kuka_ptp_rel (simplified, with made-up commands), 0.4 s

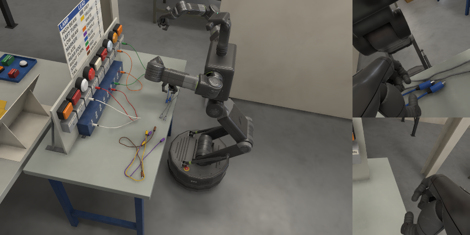R joints 125 72 -93 121 -104 89 -88, 448 -320 280, 22 27 -94, 78 -63 -1, 12, tips 17 28 106, 17 66 108, 6 44 74, -10 40 66, -21 39 59. L joints 105 10 -119 98 -45 83 78, 293 57 36, -1 26 -96, 100 2 0, 11, tips 17 -28 106, 17 -66 108, 6 -43 74, -10 -40 66, -22 -39 59. Torso joints 278. Base. Camera 57 1428 1299, 8 -68 -73, -98 -20 8

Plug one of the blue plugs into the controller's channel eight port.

R: PTP_REL {A1 -0.22, A2 -0.01, A3 -0.16, A4 0.11, A5 -0.20, A6 -0.18, A7 0.16}
R: GRIP(11.9)
L: PTP_REL {A1 -1.92, A2 3.21, A3 0.75, A4 1.11, A5 -2.43, A6 0.54, A7 1.15}
SET_torso({t1 1.6})
